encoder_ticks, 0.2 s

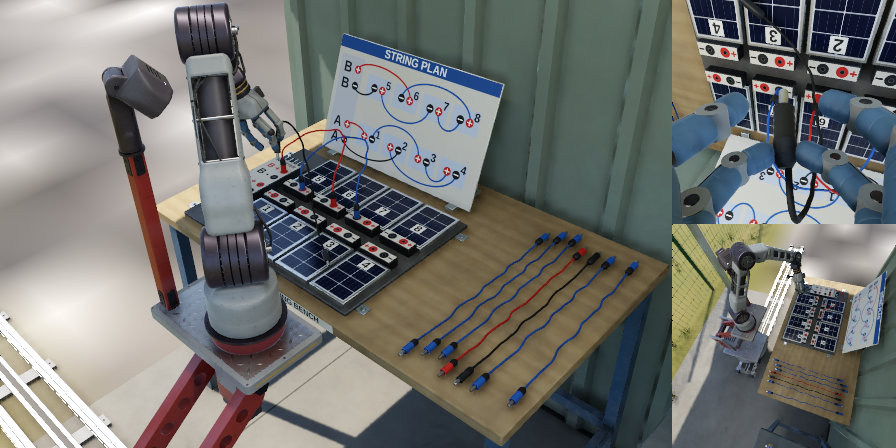R joints -53 20 106 -27 60 -27, 603 341 340, 29 -28 -92, -5 95 -30, 43, tips 18 -29 147, 18 30 147, -18 14 145, -18 -14 144. Torso joints 513. Camera -415 -1007 1267, 55 60 -58, 71 -70 -6
1443,2278,3249,1737,2735,1740,43,18,-29,147,18,30,147,-18,14,145,-18,-14,144,513

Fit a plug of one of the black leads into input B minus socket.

1424,2363,3191,1691,2695,1808,43,18,-29,147,18,30,147,-18,-4,136,-18,5,136,513
